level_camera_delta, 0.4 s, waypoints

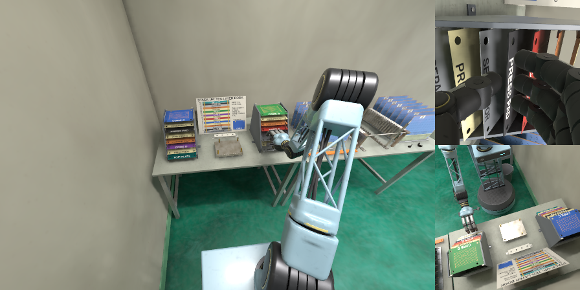R 385 722 852, -12 43 89, -5 -90 43, 12, tips 0 -18 176, 30 16 178, 0 17 178, -30 16 178. Base. Head -6 43. Camera 877, 0 68 73, 100 0 0

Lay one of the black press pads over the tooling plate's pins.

R508501505500500500501t500500500i500500500m500500500r500500500 B500500500
